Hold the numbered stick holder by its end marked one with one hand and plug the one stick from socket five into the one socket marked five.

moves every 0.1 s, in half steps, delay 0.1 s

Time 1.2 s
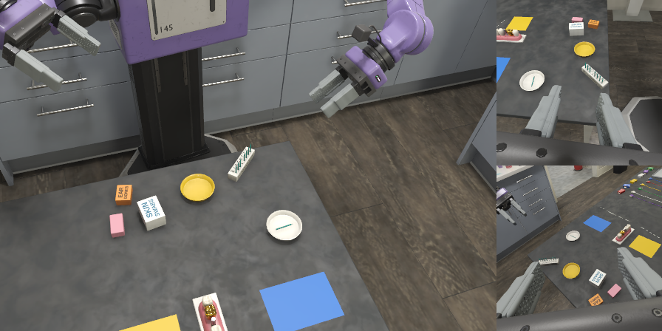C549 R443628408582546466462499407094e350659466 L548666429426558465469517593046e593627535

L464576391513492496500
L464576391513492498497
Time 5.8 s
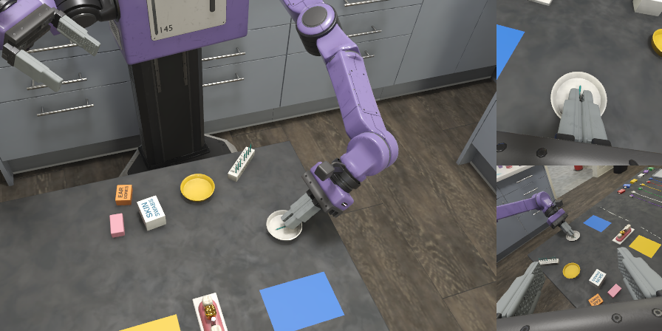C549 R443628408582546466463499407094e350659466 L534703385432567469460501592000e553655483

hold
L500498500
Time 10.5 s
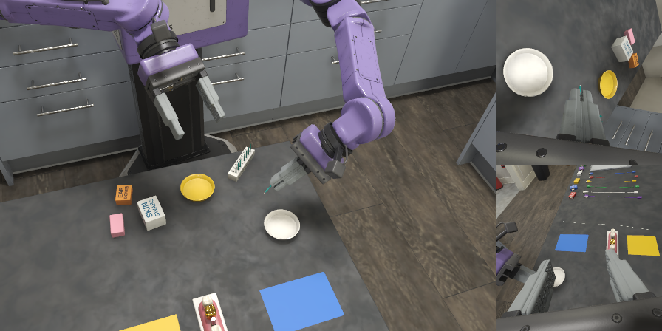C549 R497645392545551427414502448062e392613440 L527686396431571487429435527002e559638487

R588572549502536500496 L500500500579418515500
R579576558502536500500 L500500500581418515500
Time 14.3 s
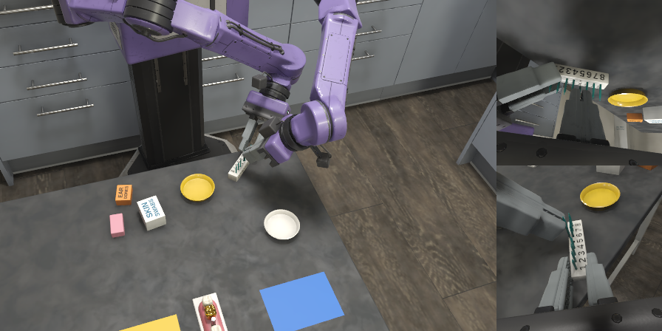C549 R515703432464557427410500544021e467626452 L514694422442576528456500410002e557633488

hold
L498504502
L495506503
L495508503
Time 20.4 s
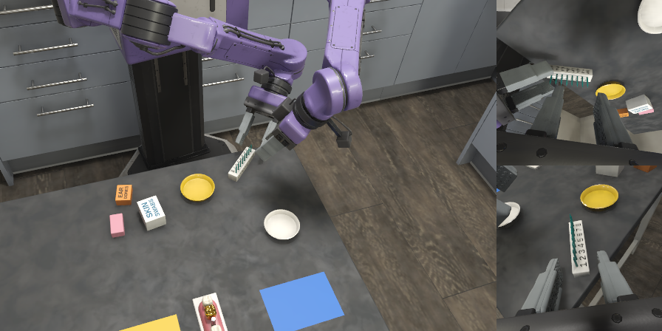C549 R516699434464558427410500544046e465631448 L523682417451586515455490411040e559624492

R523444549
R522448543
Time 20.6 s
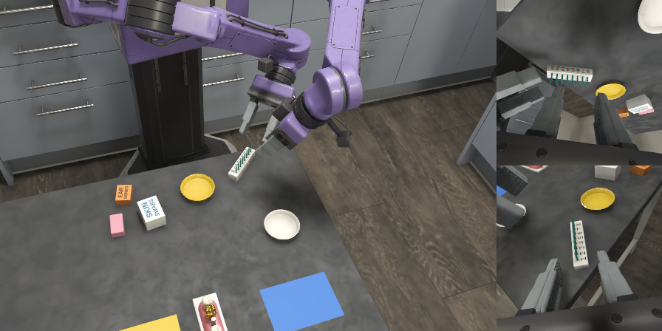C549 R519693440464558427410500544046e468626453 L523682417451586515455490411040e559624492

R516460534
R512472525
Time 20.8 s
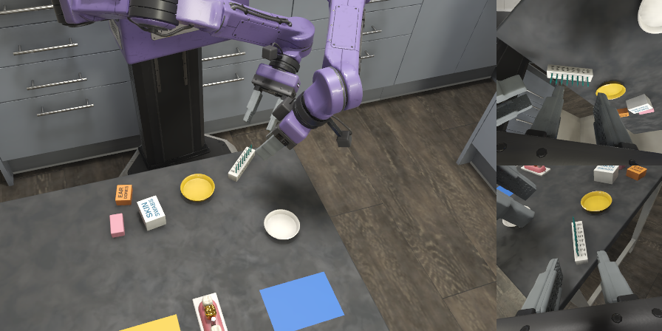C549 R521689443464558427410500544046e469624455 L523682417451586515455490411040e559624492

hold
R503494505
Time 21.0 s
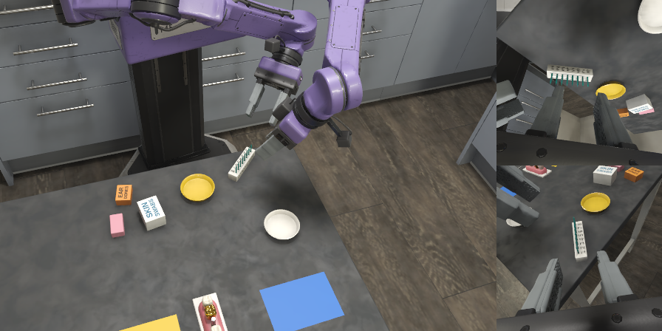C549 R521688444464558427410500544046e469623456 L523682417451586515455490411040e559624492

hold
hold
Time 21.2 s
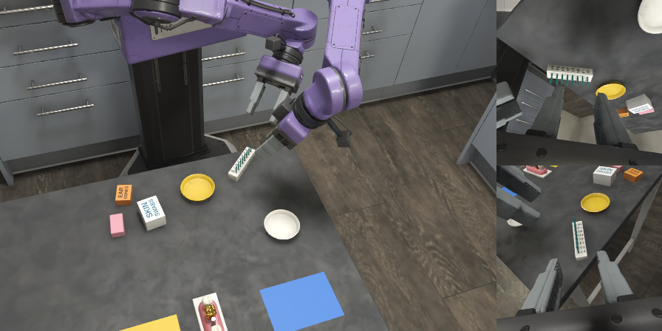C549 R521688445464558427410500544046e469623457 L523682417451586515455490411040e559624492

hold
hold
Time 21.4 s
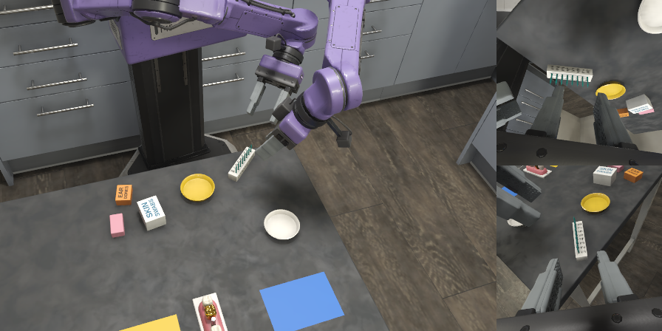C549 R521687445464557427410500545046e469623457 L523682417451586515455490411040e559624492

hold
hold
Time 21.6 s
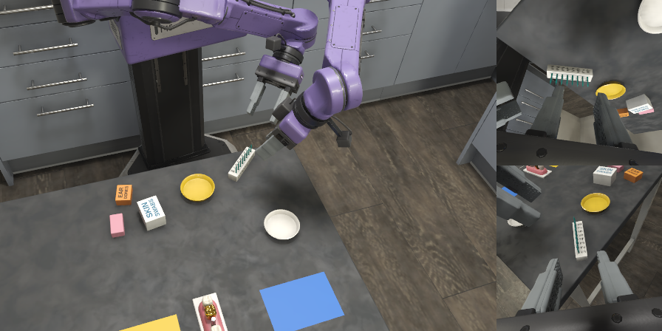C549 R521687445464557427410500545046e469623457 L523682417451586515455490411040e559624492

hold
hold
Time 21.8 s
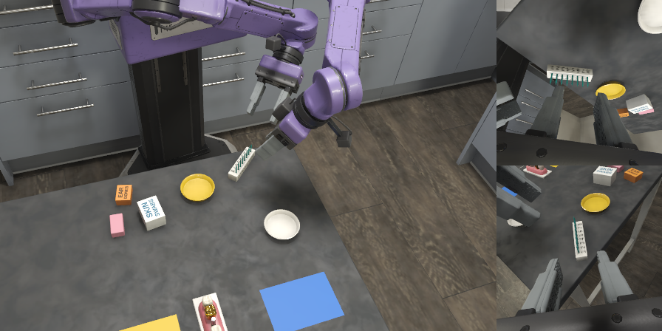C549 R521688445464557427410500545046e469623457 L523682417451586515455490411040e559624492

done
